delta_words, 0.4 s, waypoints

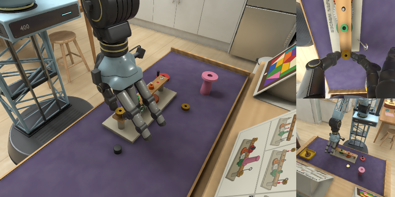R -64 375 386, 1 100 0, 76 -1 -64, 26, tips 0 -25 176, 30 122 159, 0 24 178, -30 125 157. Camera 1277, 3 65 76, 100 -4 0

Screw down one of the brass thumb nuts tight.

R right 1 away 1 cw 48 close 18t500511496i500490507m500482494r500486512
